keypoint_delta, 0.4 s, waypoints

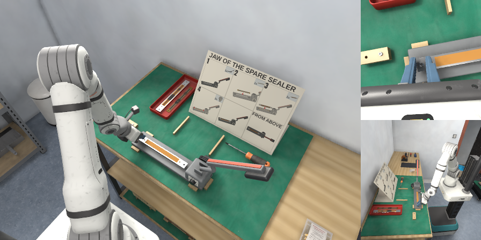R -197 916 654, 34 87 36, 74 -1 -68, 17. Base. Camera 978, -2 78 62, 100 3 0

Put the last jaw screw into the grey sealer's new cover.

R491482509495501502502501497
